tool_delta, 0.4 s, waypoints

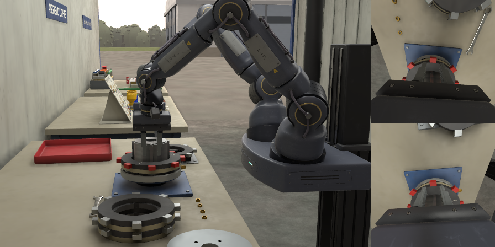R -126 324 1528, 2 99 -12, 99 0 11, 33. L -103 323 1308, -2 99 12, -99 0 -11, 33. Base. Camera 1289, 0 18 98, 100 0 0

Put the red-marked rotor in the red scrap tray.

R502500515500500500500 L503499515500500500500 B500500500
